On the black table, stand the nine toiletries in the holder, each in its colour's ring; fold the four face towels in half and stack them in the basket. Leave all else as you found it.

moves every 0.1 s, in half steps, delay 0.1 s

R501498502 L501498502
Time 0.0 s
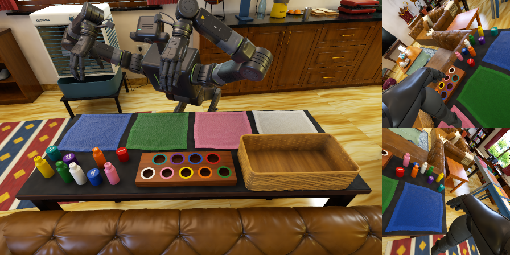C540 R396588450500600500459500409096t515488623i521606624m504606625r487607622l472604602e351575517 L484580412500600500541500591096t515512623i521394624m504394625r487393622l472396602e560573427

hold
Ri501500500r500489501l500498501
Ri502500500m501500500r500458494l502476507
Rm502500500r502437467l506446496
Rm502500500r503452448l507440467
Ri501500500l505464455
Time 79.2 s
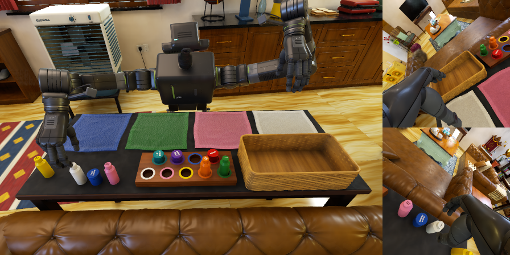C540 R408614353500600500501500400049t515515625i524579625m506579625r490540566l479539559e371597440 L580579406500600500499500600096t515512623i521394624m504394625r487393622l472396602e623588462

R500552502e491514509
R502544502
R502532502
R500526502
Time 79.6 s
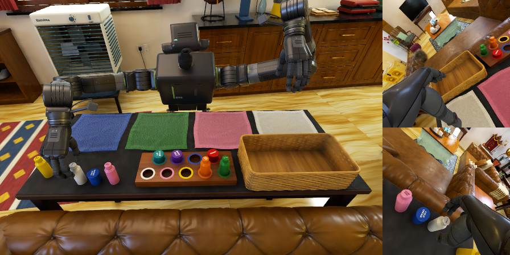C540 R406625352500600500501500400049t515515625i524579625m506579625r490540566l479539559e369601442 L580579406500600500499500600096t515512623i521394624m504394625r487393622l472396602e623588462

R500514502
hold
hold
hold
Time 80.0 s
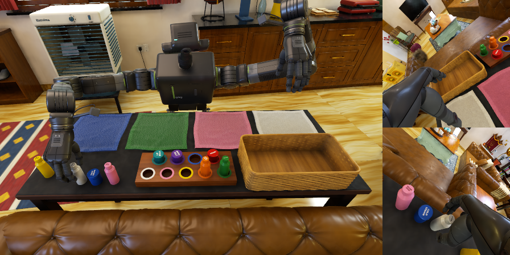C540 R406629352500600500501500400049t515515625i524579625m506579625r490540566l479539559e368602443 L580580406500600500499500600096t515512623i521394624m504394625r487393622l472396602e623588462

hold
hold
R502496502
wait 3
Rt500505500i500495500m500495500
hold
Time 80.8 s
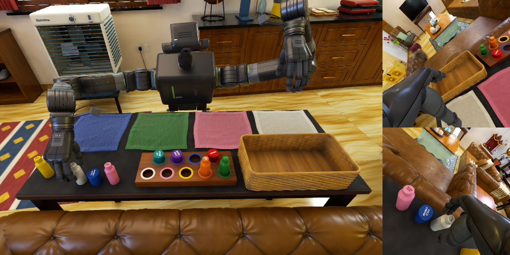C540 R407628352500600500501500400049t515515625i524579626m506578625r490540566l479539559e368602443 L580580406500600500499500600096t515512623i521394624m504394625r487393622l472396602e623588462

Rt500505500i500495500m500495500
Rt500504500i500494500m500495500
Rt500504500i500494500m500495500
Rt500504500i500494500m500495500
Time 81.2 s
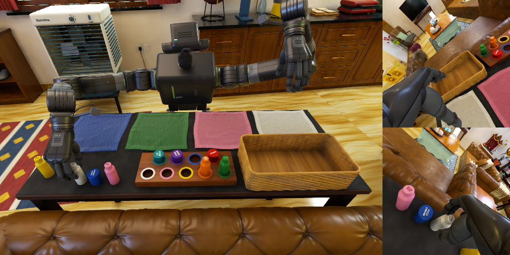C540 R407628352500600500501500400035t515521625i524571626m506571626r490540566l479539559e368602443 L580580406500600500499500600096t515512623i521394624m504394625r487393622l472396602e623588462

Rt500505500i500494500m500494500
Rt500505500i500494500m500494500
Rt500500499i499494500m500499500
Rt500506499i499498499m500498499r500500499
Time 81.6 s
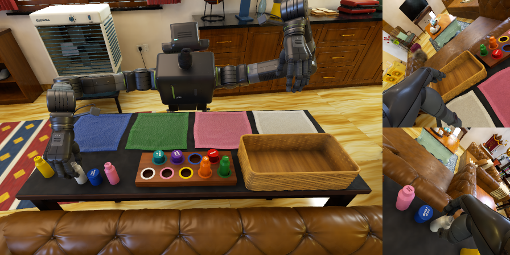C540 R407628352500600500501500400027t515524625i524565626m506566626r490540566l479539559e368602443 L580580406500600500499500600096t515512623i521394624m504394625r487393622l472396602e623588462

Rt501513497i499497498m500496498r500500497l500501498
Rl501500497
Ri499495499m500495498r500500497l501501497
Rt501510498r500500497l501501497
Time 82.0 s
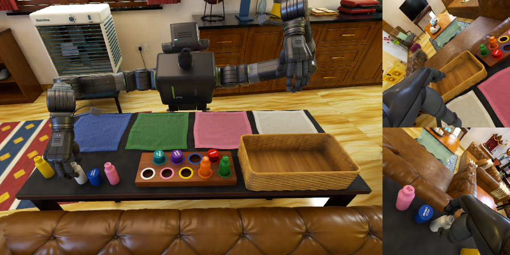C540 R407628352500600500501500400025t515526624i524565625m506566626r490540563l479539557e368602443 L580580406500600500499500600096t515512623i521394624m504394625r487393622l472396602e623588462

Rr500500497
Rr500500497l500500498
Rt500511497i499494498r500500497l500500498
R500496502m500494498l500500498
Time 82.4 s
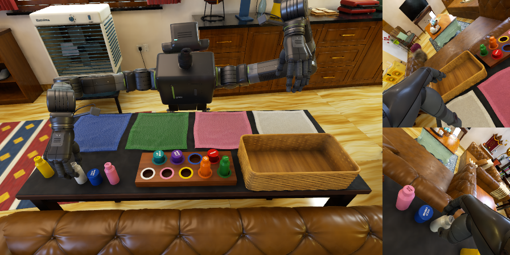C540 R407628352500600500501500400025t515525624i524565626m506566625r490540560l479540554e368602443 L580580406500600500499500600096t515512623i521394624m504394625r487393622l472396602e623588462

R500488502t501512497r500501498l500501498
R500476502
R502462502
R502450502r499501499l500501499
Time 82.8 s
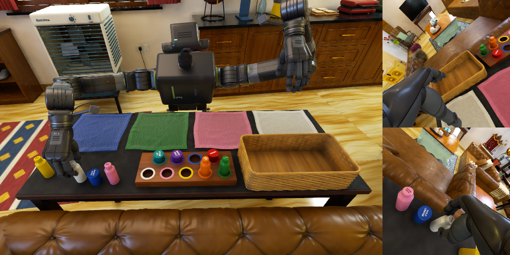C540 R406626352500600500500500400025t515525624i524565625m507566625r491541557l479541552e369601443 L580580406500600500499500600096t515512623i521394624m504394625r487393622l472396602e623588462

R500438502
R502424500t501513497r499501499
R512414501t501514496i499493498m499493497r500501499
R528410503
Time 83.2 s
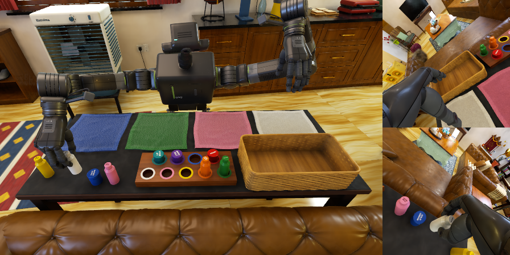C540 R407613352500600500501500400025t515525624i524565625m507566625r490542556l478542551e371597440 L580579406500600500499500600096t515512623i521394624m504394625r487393622l472396602e623588462

R556428504t501514497e537456470
R586454505e539462468
R602480504e542474462
R608490503e544478462
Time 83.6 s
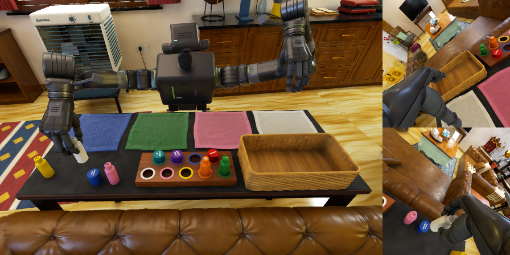C540 R419601353500600500501500400025t515526624i524565625m506566625r490543556l478542551e377590435 L580580406500600500499500600096t515512623i521394624m504394625r487393622l472396602e623588462

R608498505e548478461
R608498505e552478461
R608496505e556478461
R608500505
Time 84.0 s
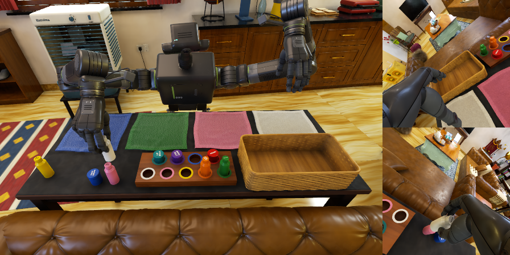C540 R441601353500600500501500400025t515526624i524565625m506566625r490543556l478542551e386585428 L580580406500600500499500600096t515512623i521394624m504394625r487393622l472396602e623588462

R602510504
R592524503
R564544504
R538560504
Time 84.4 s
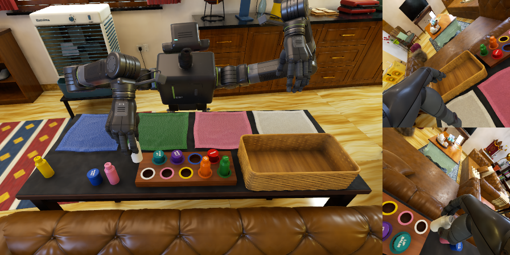C540 R461604353499600500501500400025t515526624i524565625m506566625r490543556l478542551e397582421 L580580406500600500499500600096t515512623i521394624m504394625r487393622l472396602e623588462

R512562503
R502554502
R498542502
R498530502
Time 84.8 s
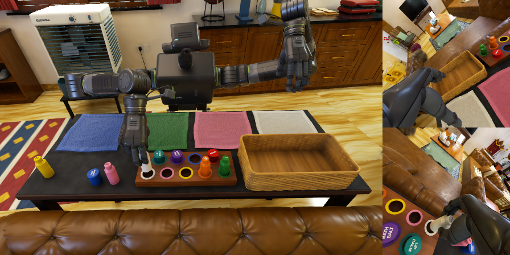C540 R464616354500600500501500400025t515526624i524565625m506566625r490543556l478542551e398587418 L580580406500600500499500600096t515512623i521394624m504394625r487393622l472396602e623588462

R498514502
R498504502
hold
hold
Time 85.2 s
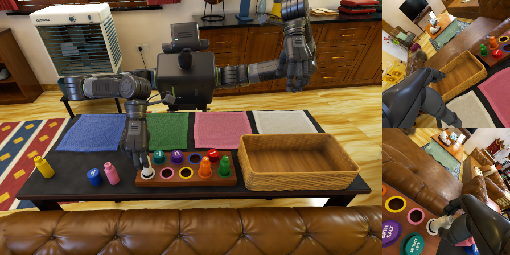C540 R464620354500600500501500400025t515526624i524565625m506566625r490543556l478542551e397589418 L580580406500600500499500600096t515512623i521394624m504394625r487393622l472396602e623588462

hold
hold
Rt500514496
R498498502
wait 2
R498498502
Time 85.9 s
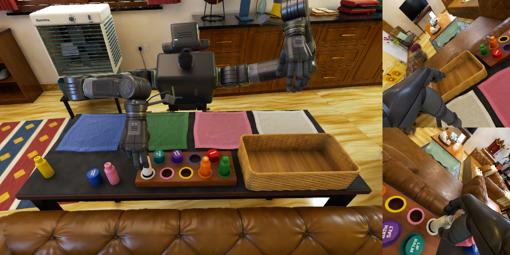C540 R464620354500600500501500400024t515526624i524565625m506566625r490543556l478542551e397589418 L580580406500600500499500600096t515512623i521394624m504394625r487393622l472396602e623588462

R498502502
R498506502
R498508502
R498508502
R498508502
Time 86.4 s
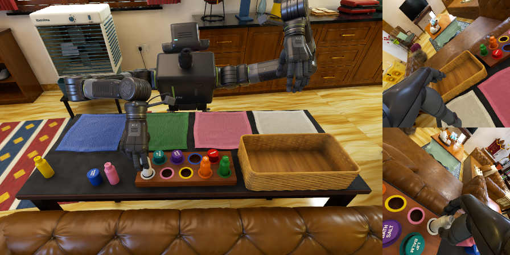C540 R464621354500600500501500400024t515526624i524565625m506566625r490543556l478542551e397590418 L580580406500600500499500600096t515512623i521394624m504394625r487393622l472396602e623588462

R498508502
R498508502
R498508502
R498508502
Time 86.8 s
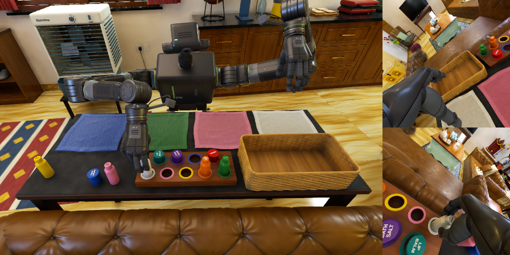C540 R464623354500600500501500400024t515526624i524565625m506566625r490543556l478542551e396591418 L580580406500600500499500600096t515512623i521394624m504394625r487393622l472396602e623588462

R498508502
R500508502
R500508502
R498508502
